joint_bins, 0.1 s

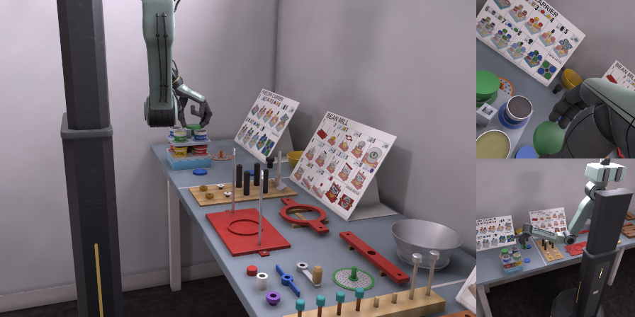R joints -81 17 99 -39 -106 69, 282 483 203, 1 -1 -100, 100 -5 1, 52, tips 20 20 149, 31 91 150, 8 91 150, -13 49 72. Torso joints 786. Base. Camera -120 -1259 600, 31 91 -29, 95 -32 2

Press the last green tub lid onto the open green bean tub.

124 135 118 128 128 133 82 128 128 128 128 128 128 128 128 128 128 128 128 128 128 128 128
